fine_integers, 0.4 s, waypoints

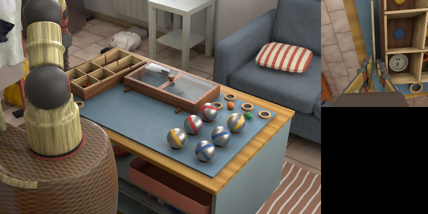R 558 511 56, 0 0 -100, -18 -98 0, 12. Base. Camera -704 -911 1045, 68 49 -54, 58 -82 0
55794,51133,5596,31259,-2788,32,1199,0,0,0

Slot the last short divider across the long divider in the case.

55802,51066,5329,31283,-2789,87,1,2,-2,0
